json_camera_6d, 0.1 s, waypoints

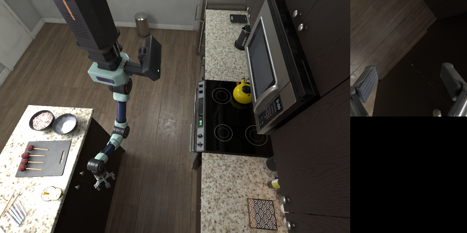R -468 458 1140, -1 74 68, -71 47 -52, 96. Base. Camera 2277, 0 -46 -89
{"arm": {"position": [-0.468, 0.458, 1.140], "rotation": [0.701, 0.488, -0.520, -0.713, 0.470, -0.520], "gripper": 0.096}, "base": [0.000, 0.000, 0.000]}

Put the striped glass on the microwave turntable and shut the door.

{"arm": {"position": [-0.426, 0.473, 1.117], "rotation": [0.820, 0.345, -0.458, -0.573, 0.525, -0.630], "gripper": 0.096}, "base": [0.000, 0.000, -0.001]}
